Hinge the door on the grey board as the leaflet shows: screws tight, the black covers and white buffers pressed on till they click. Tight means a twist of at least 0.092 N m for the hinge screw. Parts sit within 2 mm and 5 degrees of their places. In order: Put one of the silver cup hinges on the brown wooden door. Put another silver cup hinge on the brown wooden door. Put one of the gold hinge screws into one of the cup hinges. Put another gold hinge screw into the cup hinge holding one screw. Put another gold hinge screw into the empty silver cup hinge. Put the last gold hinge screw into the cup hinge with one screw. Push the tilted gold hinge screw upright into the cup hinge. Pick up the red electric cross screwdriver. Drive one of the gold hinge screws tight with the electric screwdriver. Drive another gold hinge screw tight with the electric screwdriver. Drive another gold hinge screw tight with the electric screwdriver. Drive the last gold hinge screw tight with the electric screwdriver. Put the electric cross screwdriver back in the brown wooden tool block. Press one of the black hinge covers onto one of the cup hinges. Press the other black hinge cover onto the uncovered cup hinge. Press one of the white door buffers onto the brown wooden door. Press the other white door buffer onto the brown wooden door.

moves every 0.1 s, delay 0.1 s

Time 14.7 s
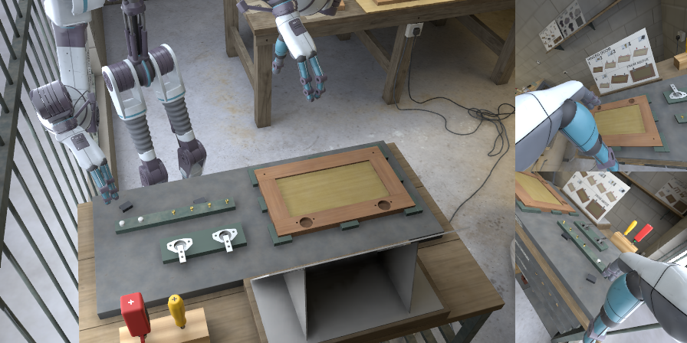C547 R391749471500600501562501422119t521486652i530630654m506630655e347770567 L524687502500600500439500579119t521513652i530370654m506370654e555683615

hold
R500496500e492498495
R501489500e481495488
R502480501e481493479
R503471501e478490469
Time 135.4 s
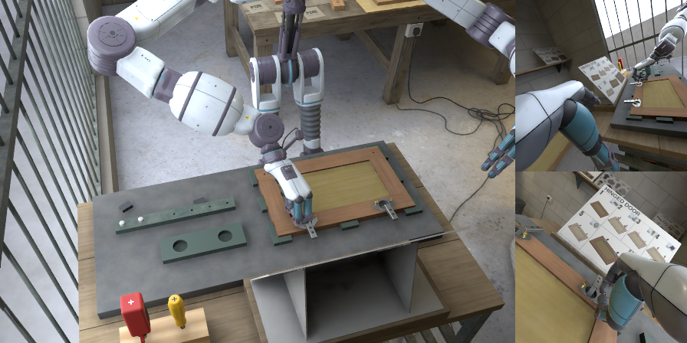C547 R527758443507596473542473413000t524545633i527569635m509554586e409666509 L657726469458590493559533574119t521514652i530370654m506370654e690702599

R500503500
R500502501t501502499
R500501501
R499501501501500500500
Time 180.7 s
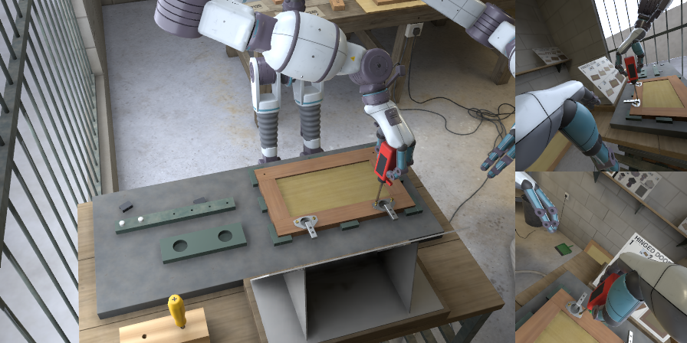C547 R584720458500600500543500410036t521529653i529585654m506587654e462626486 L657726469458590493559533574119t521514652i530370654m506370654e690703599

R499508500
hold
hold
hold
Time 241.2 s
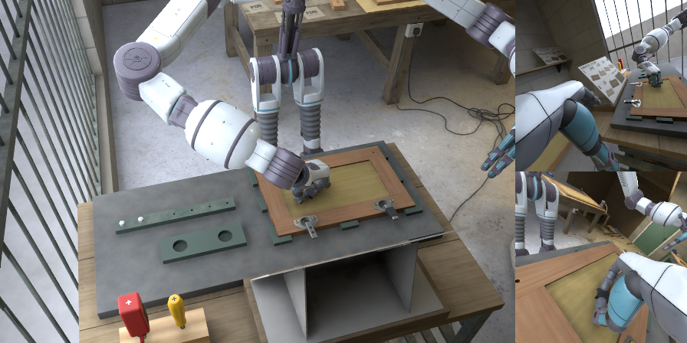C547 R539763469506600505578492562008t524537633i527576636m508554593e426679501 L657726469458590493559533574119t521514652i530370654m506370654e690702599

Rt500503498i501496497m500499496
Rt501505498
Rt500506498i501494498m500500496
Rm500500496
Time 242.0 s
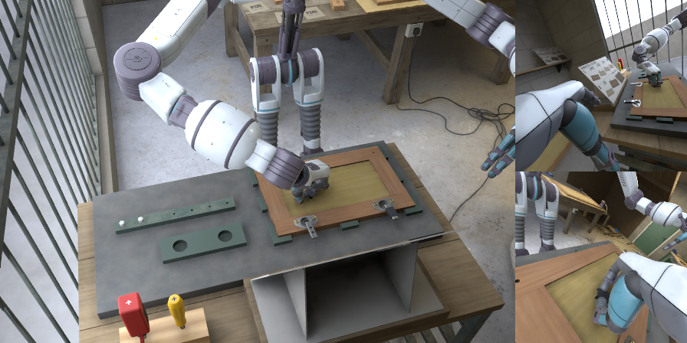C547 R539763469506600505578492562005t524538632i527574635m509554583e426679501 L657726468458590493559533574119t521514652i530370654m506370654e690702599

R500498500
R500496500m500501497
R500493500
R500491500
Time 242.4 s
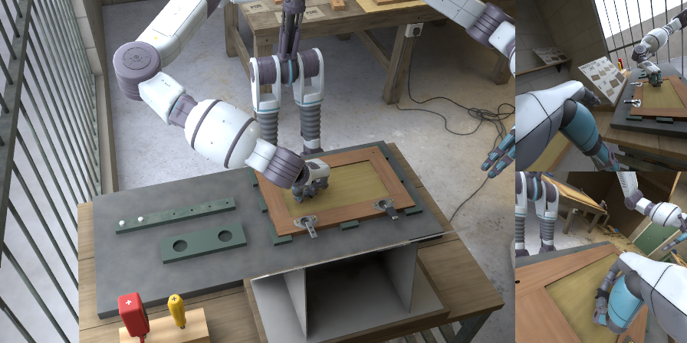C547 R539761469506600505578492562006t524538632i527575635m509555580e425678501 L657726468458590493559533574119t521514652i530370654m506370654e690702599

R500488500
R500484499e497490499
R500478493500503500500e497486498
R499476484499506502500
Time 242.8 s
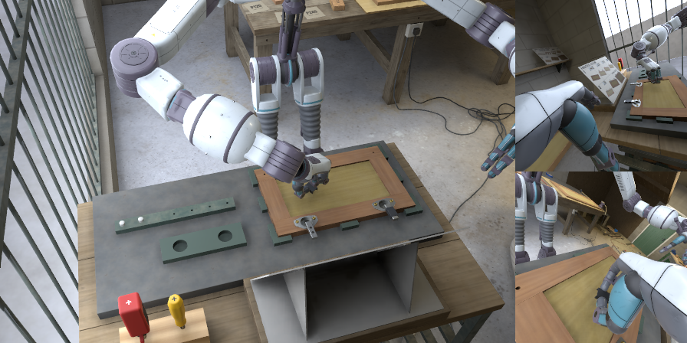C547 R539754468507600505579492560006t524538632i527575635m509555579e424674500 L657726468458590493559533574119t521514652i530370654m506370654e690702599

R498484474499510503500
R498494465498514504500
R498499460498516504500
R498499459497516504500e507491494
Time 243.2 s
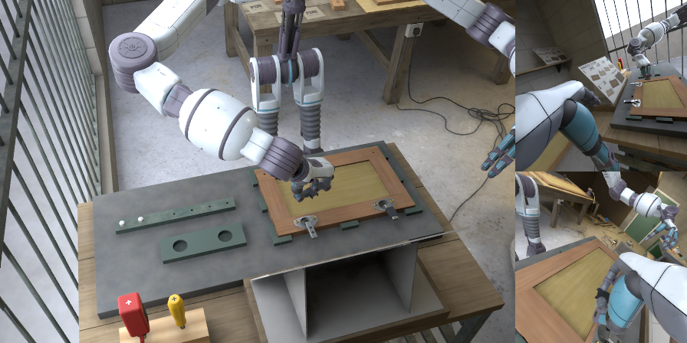C547 R537750451501600502591498542006t524538632i527575635m509555579e426671499 L657726468458590493559533574119t521514652i530370654m506370654e690702599

R498500460497516505500e509490493
R498500462497515505500e510492494
R499505467497513504500e509496495
R499510474497511503500e508499496
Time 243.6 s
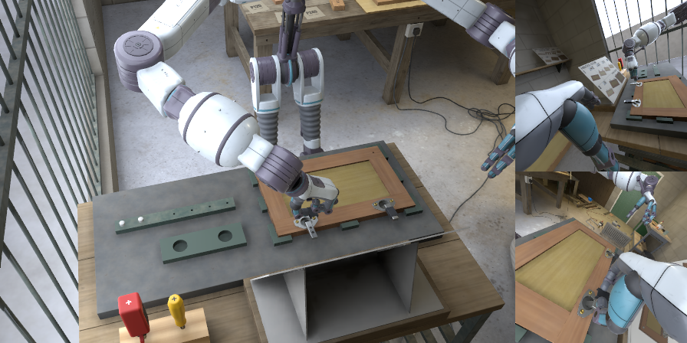C547 R536750437495600499597505524006t524538632i527575635m509555579e430668496 L657726468458590493559533573119t521514652i530370654m506370654e690702599

R499514485
R500511494498502500500
R500507499
hold
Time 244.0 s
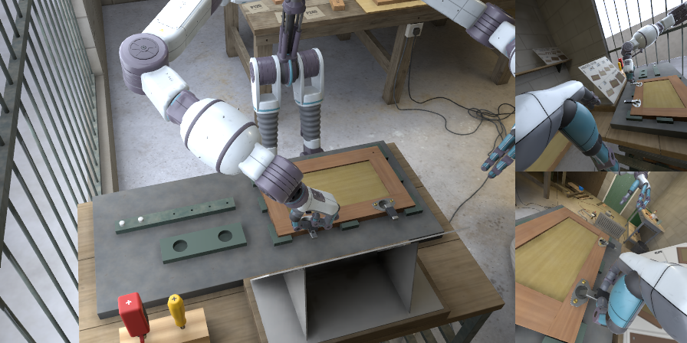C547 R536755433493600498598507518006t524538632i527575635m509555579e432670495 L657726468458590493559533574119t521514652i530370654m506370654e690702599

hold
hold
hold
R500501500
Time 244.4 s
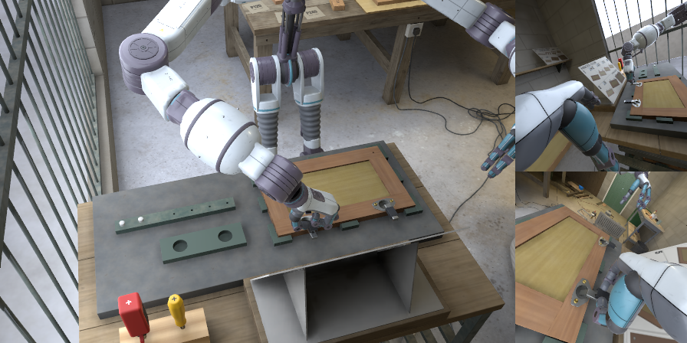C547 R536755433493600497598507518006t524538632i527575635m509555579e432670495 L657726469458590493559533574119t521514652i530370654m506370654e690702599

R500501500
hold
hold
R501502501500499499500
R502504502500498498500
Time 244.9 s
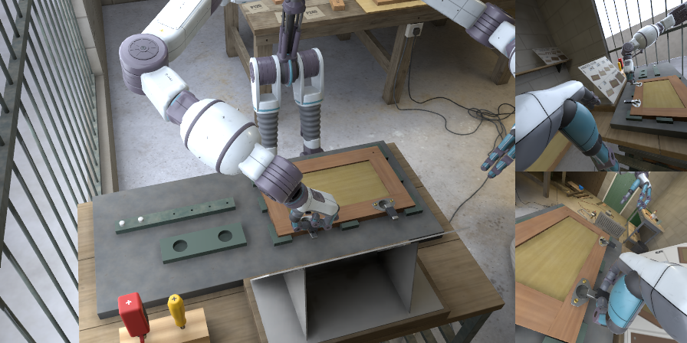C547 R536755433494600497598507518006t524538632i527575635m509555579e432670495 L657726469458590493559533574119t521514652i530370654m506370654e690702599

R502505502
R501504500
R500503500
R499503500
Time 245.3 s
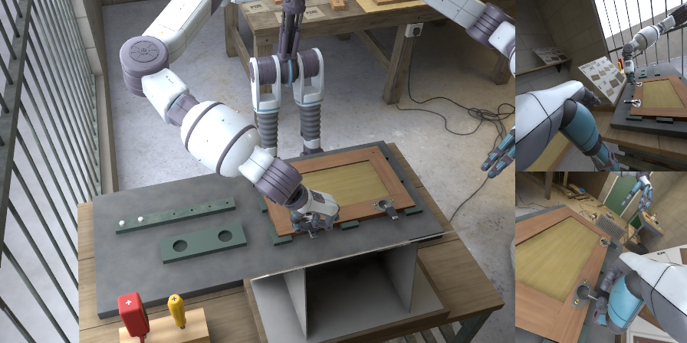C547 R537757434495600497598505520006t524538632i527575635m509555579e432672496 L657726468458590493559533574119t521514652i530370654m506370654e690702599

hold
R498501499500500499500
R497500499502500495500
R497501500503500491500
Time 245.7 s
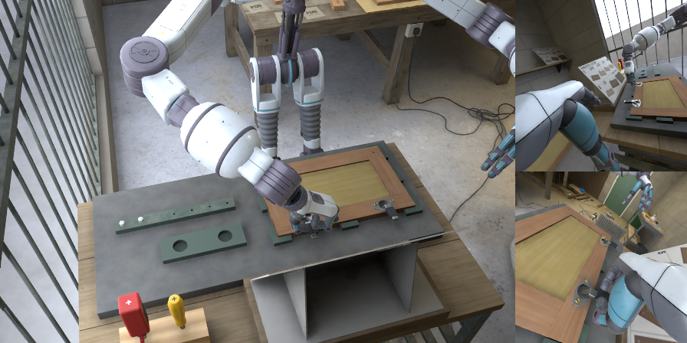C547 R536758433497600498598504520006t524538632i527575635m509555579e431673496 L657726469458590493559533574119t521514652i530370654m506370654e690702599

R498503500503500490500
R498503499502500492500
R499503499501500495500
R500504499
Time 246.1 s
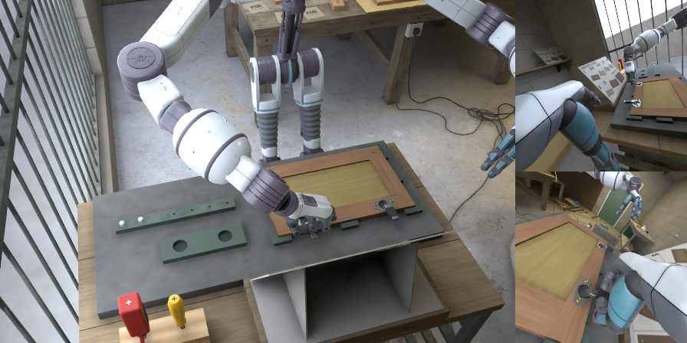C547 R536759434509600501598491520006t524539632i527575635m509555579e429678499 L657726469458590493559533574119t521514652i530370654m506370654e690702599

R500504500
R500502500
hold
hold
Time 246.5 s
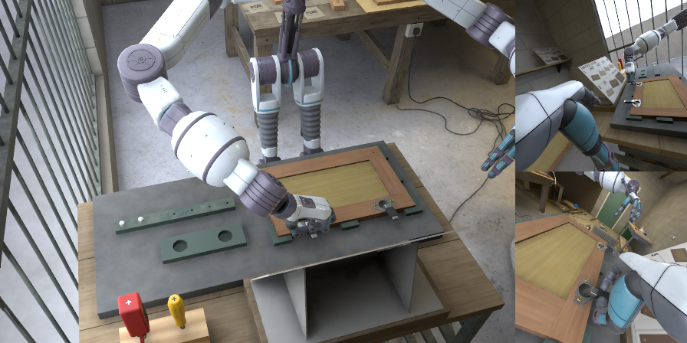C547 R536760434510599501598490520006t524539632i527575635m509555579e429679499 L657726468458590493559533574119t521514652i530370654m506370654e690702599

hold
hold
R500502500t501508497i502491496m500501500e501497499
R500503500t501511496i502488495
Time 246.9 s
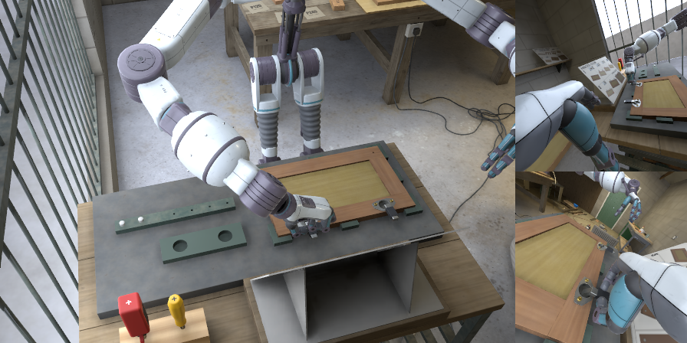C547 R536760434510599501598490520006t524539632i527575635m509555579e429679499 L657726469458590493559533574119t521514652i530370654m506370654e690702599

R500504500
R499506500t501512496
R499508499
R500509499m500500499
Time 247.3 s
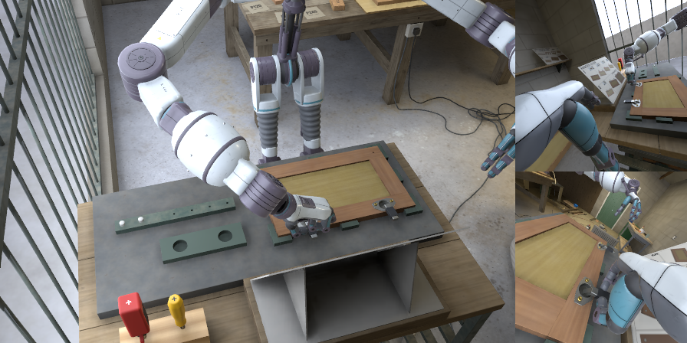C547 R536760434510599501598490519006t524539632i527575635m509556579e429679499 L657726469458590493559533573119t521514652i530370654m506370654e690702599

R500509499
R499509500
hold
hold
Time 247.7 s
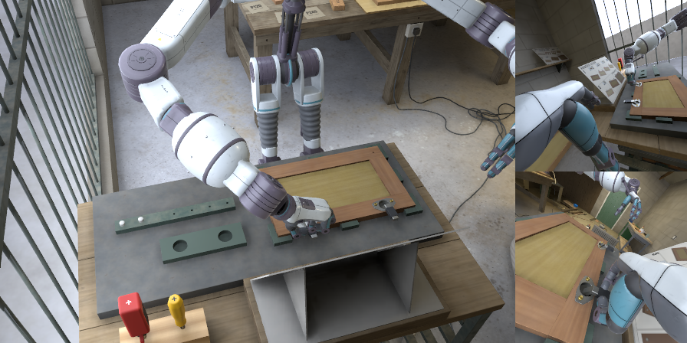C547 R536761434510599501598490519004t524540631i527574635m509556578e430679499 L657726469458590493559533574119t521514652i530370654m506370654e690702599

hold
R500505499
R500503499
R500501500
R500500500
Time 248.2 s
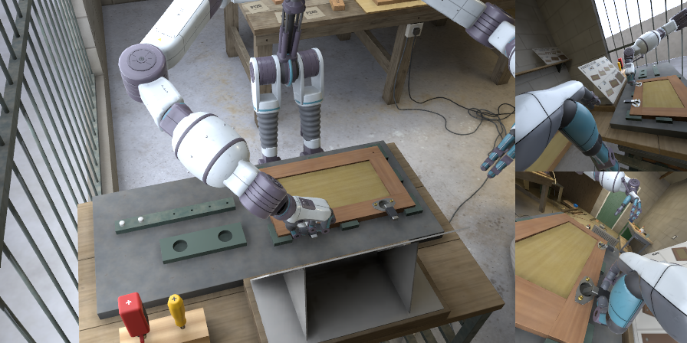C547 R536761434510599502598490519005t524540631i527575635m509556578e429679499 L657726469458590493559533574119t521514652i530370654m506370654e690702599

R500499499t502510497i503487494
R500498499
hold
hold
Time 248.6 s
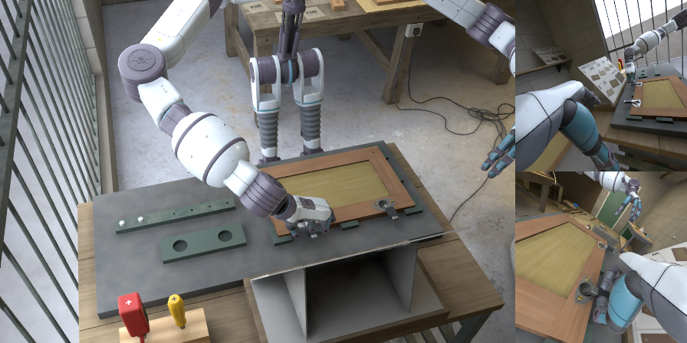C547 R536761433510599501598490519005t525540632i528574636m509556578e429679499 L657726468458590493559533574119t521514652i530370654m506370654e690702599

hold
Rt500505499i500493497
R500500501t500500499i500499500
R499500500t500500499i500501500
R499498500t500500499
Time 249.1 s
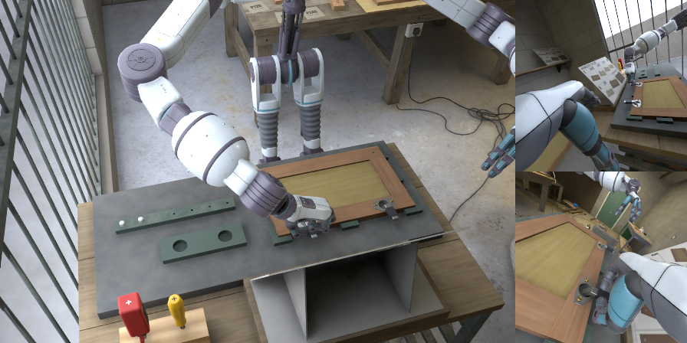C547 R536760433510599501598490519007t525538632i528576637m509556578e429679499 L657726469458590493559533573119t521514652i530370654m506370654e690702599

R499495500t500500499i500501499
R500492500t500499500
R499489501t500495500i500505499m500500501
R496486502501501500500t500498501i499503500m500499506
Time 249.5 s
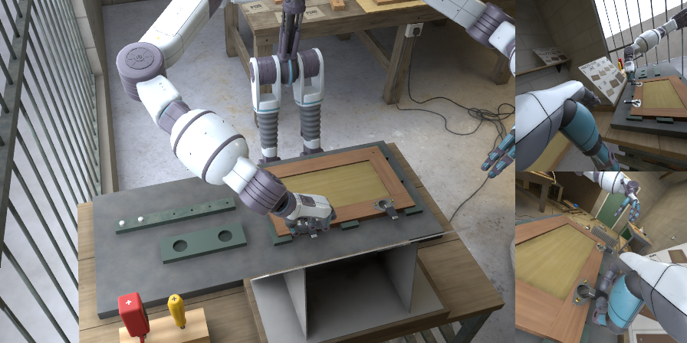C547 R536757433510599501598490519009t525537632i528577636m509556578e428677499 L657726468458590493559533574119t521514652i530370654m506370654e690702599

R485485502501504500500m500500507e484488506
R472487503500507501500t500502501i499500500m500500507e473485512
R459492504500509501500m500500507e465488519
R451497505501511501500i499500500m500500506e461491524
